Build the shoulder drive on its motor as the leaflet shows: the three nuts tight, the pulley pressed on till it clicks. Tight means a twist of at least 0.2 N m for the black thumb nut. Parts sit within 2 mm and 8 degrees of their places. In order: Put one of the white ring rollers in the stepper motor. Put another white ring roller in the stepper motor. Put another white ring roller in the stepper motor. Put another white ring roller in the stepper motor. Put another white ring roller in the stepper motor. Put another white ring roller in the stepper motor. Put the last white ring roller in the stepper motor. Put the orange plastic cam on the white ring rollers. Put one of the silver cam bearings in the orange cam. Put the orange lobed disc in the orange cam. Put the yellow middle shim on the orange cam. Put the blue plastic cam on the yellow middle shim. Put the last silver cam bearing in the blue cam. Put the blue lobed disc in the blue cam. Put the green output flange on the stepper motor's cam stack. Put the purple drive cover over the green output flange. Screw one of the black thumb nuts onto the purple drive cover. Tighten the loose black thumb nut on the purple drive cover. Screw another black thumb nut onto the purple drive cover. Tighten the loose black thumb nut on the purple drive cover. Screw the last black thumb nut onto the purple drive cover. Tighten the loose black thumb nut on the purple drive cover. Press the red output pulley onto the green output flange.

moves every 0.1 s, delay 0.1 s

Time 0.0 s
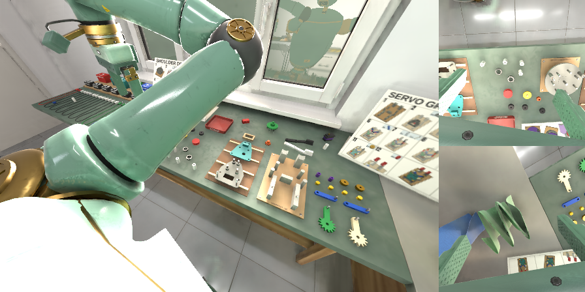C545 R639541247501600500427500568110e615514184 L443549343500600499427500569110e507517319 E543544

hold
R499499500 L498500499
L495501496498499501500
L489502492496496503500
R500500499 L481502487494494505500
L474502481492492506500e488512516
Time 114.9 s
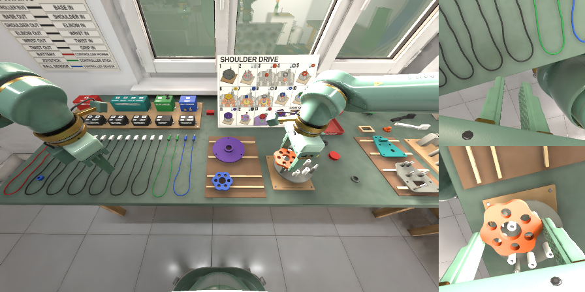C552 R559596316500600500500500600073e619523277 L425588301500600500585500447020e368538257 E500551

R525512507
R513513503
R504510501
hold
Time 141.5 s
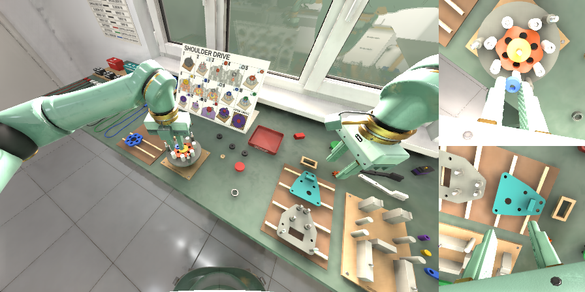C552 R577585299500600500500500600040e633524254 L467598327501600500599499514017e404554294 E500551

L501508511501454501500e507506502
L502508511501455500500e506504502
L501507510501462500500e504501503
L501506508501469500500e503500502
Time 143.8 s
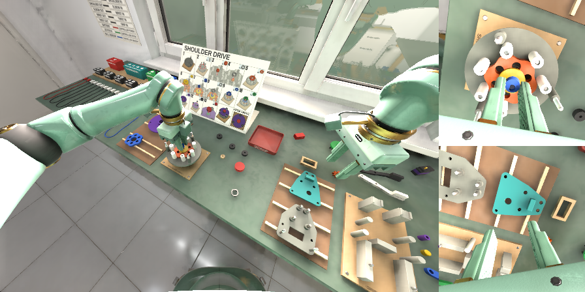C552 R577585299500600500500500600040e633524254 L468606334500600500545500589017e407558295 E500551

L500503500
L500505500
L500505500
L500502500500500500514
L500500500500500500507
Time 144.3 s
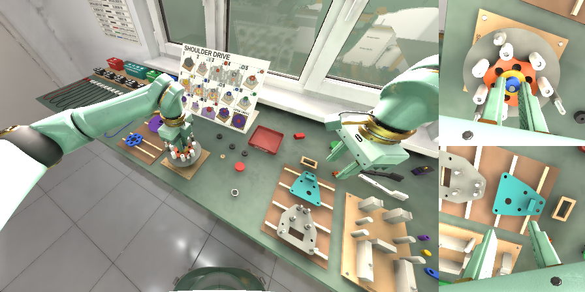C552 R577585299500600500500500600040e633524254 L468608334500600500545500589017e407559295 E500551

hold
hold
hold
hold
R504499500 L500493499
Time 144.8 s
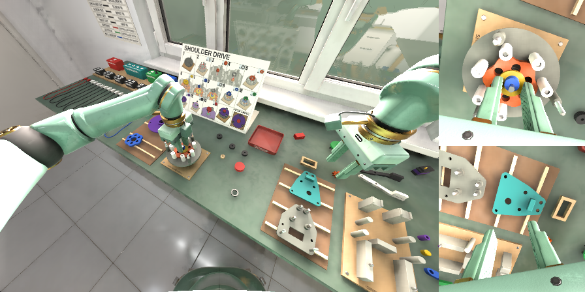C552 R577585299500600500500500600040e633524254 L468608334500600500545500589024e407559295 E500551

R509499500 L500483499
R514500500 L500470499
R516500501 L501460499
R513499501 L506462495
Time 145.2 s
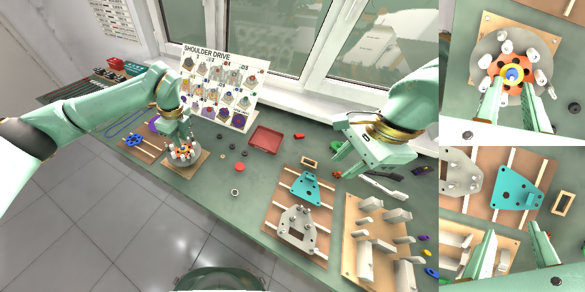C552 R582585299500600500500500600040e635526250 L468596334500600501545500589024e407551296 E500551

R508499500 L513472489499501500513
L524493481
R501500500 L532513475500502500500
L535521472e519513506
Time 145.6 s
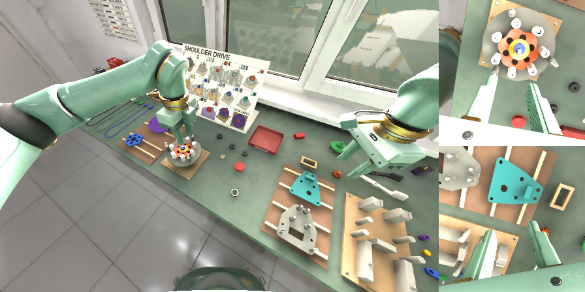C552 R584585300500600500500500600040e635527248 L478592326500600500546500589037e412550299 E500551

L536522472500502500500e522513505
L536521472500502499500
L536521471500502499500e526514504
L535521472500502500500e527510504
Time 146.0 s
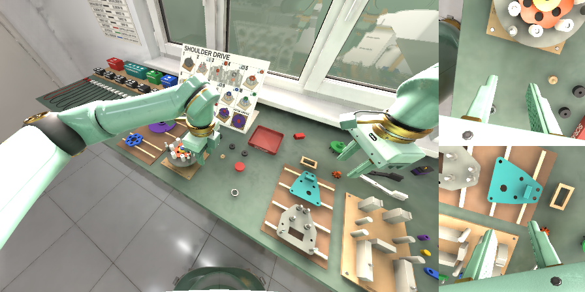C552 R584585300500600500500500600040e635527249 L494602314500600500549500587037e423556301 E500551

L535521473500502500500e529507504
L535521472500502499500e530507502
L533520474500502499500
L528517478500502500500
